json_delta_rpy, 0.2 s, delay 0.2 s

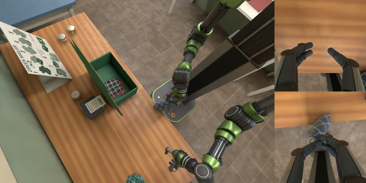R 374 -32 123, 17 0 -99, 0 -100 0, 0, tips 0 -4 143, 12 5 146, -12 4 144. L 609 226 114, 18 0 -98, -9 -100 -1, 39, tips 0 29 146, 12 -28 146, -12 -28 147. Base. Camera 765 -52 934, -28 -19 -94, -79 60 12

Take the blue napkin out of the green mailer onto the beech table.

{"right": {"position": {"x": 22.2, "y": -0.3, "z": -9.7}, "rotation": {"roll": -0.2, "pitch": 1.6, "yaw": 0.0}}}
